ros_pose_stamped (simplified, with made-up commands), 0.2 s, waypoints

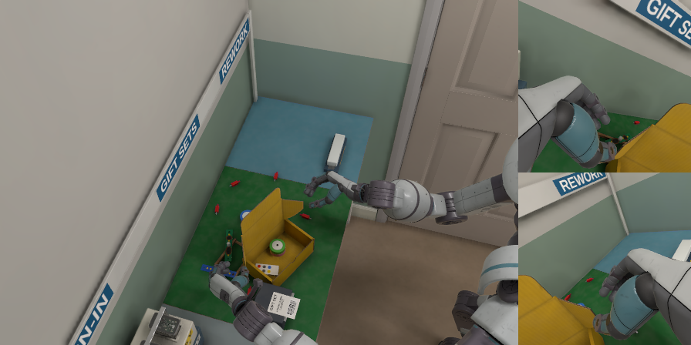R 733 -12 185, 65 49 -58, 59 -81 -3, 34, tips 21 31 153, 30 85 154, 6 86 154. L 851 342 190, 17 -80 -57, -98 -22 2, 34, tips 22 -30 153, 29 -85 155, 6 -85 154. Camera 378 974 1686, 30 -53 -79, -90 -43 -5
right_pose: {position: {x: 0.7327, y: -0.0116, z: 0.1850}, orientation: {x: -0.846, y: -0.269, z: -0.433, w: 0.154}}
right_gripper: {position: 0.0340}
right_thumb: {thumb_x: 0.0212, thumb_y: 0.0309, thumb_z: 0.1532}
right_index: {index_x: 0.0295, index_y: 0.0851, index_z: 0.1545}
right_middle: {middle_x: 0.0059, middle_y: 0.0855, middle_z: 0.1543}
left_pose: {position: {x: 0.8505, y: 0.3421, z: 0.1900}, orientation: {x: 0.693, y: -0.551, z: 0.356, w: 0.297}}
left_gripper: {position: 0.0342}
left_thumb: {thumb_x: 0.0215, thumb_y: -0.0304, thumb_z: 0.1530}
left_index: {index_x: 0.0294, index_y: -0.0850, index_z: 0.1549}
left_middle: {middle_x: 0.0061, middle_y: -0.0851, middle_z: 0.1544}

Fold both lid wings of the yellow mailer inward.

right_pose: {position: {x: 0.7334, y: -0.0105, z: 0.1855}, orientation: {x: -0.846, y: -0.269, z: -0.433, w: 0.155}}
right_gripper: {position: 0.0352}
right_thumb: {thumb_x: 0.0213, thumb_y: 0.0306, thumb_z: 0.1533}
right_index: {index_x: 0.0295, index_y: 0.0861, index_z: 0.1544}
right_middle: {middle_x: 0.0059, middle_y: 0.0859, middle_z: 0.1543}
left_pose: {position: {x: 0.8505, y: 0.3426, z: 0.1899}, orientation: {x: 0.694, y: -0.551, z: 0.356, w: 0.297}}
left_gripper: {position: 0.0344}
left_thumb: {thumb_x: 0.0218, thumb_y: -0.0299, thumb_z: 0.1532}
left_index: {index_x: 0.0295, index_y: -0.0859, index_z: 0.1549}
left_middle: {middle_x: 0.0061, middle_y: -0.0862, middle_z: 0.1543}
